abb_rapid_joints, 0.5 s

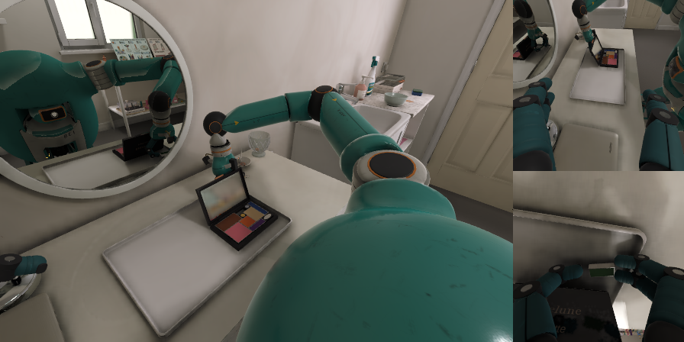R joints 114 79 -90 97 -75 85 -55, 502 -297 790, -19 -1 -98, 12 -99 -1, 40, tips 0 -29 129, 12 28 131, -12 28 131. L joints 68 67 11 116 -59 89 -116, 429 169 1055, 7 -84 -54, -100 -3 -8, 126, tips 0 75 145, 12 -74 147, -12 -74 147. Torso joints 342. Base. Camera 84 161 1266, 49 -70 -52, -80 -59 4
T_ROB_R: MoveAbsJ [114.0,78.6,-89.6,97.1,-74.9,84.6,-55.3], vmax, fine, tool0;
T_ROB_R: g_MoveTo 40.4;
T_ROB_R: Set_thumb [0.0,-29.2,129.2];
T_ROB_R: Set_index [11.5,28.2,130.6];
T_ROB_R: Set_middle [-11.5,28.5,131.0];
T_ROB_L: MoveAbsJ [67.7,67.4,11.4,115.8,-59.0,88.6,-116.0], vmax, fine, tool0;
T_ROB_L: g_MoveTo 126.1;
T_ROB_L: Set_thumb [0.0,75.1,145.4];
T_ROB_L: Set_index [11.5,-74.1,146.5];
T_ROB_L: Set_middle [-11.5,-74.1,146.5];
Set_torso [341.7];
Set_base [0.0,0.0,0.0];

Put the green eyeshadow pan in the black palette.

T_ROB_R: MoveAbsJ [113.9,78.6,-89.6,97.0,-74.9,84.6,-55.4], vmax, fine, tool0;
T_ROB_R: g_MoveTo 27.3;
T_ROB_R: Set_thumb [0.0,-22.9,129.3];
T_ROB_R: Set_index [11.5,20.1,130.6];
T_ROB_R: Set_middle [-11.5,20.3,131.0];
Set_base [0.1,0.0,0.0];
